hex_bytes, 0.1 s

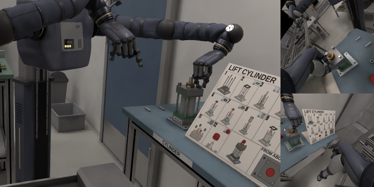R -31 173 1031, 15 97 21, 81 0 -59, 72, tips 15 -12 123, 15 106 124, 6 44 74, -10 40 66, -21 39 60. L 254 260 1170, 2 100 -5, 93 0 36, 2, tips 15 -34 125, 15 -60 126, 6 -43 75, -10 -40 66, -22 -39 59. Base. Camera 427, 2 26 97, 100 -9 0

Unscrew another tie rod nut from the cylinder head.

80080080080080080040E800800800800800800800800800800800800800800800800800800800800800FFF8017CC7EB80182D7EB8008008008008008008008007F3800800800
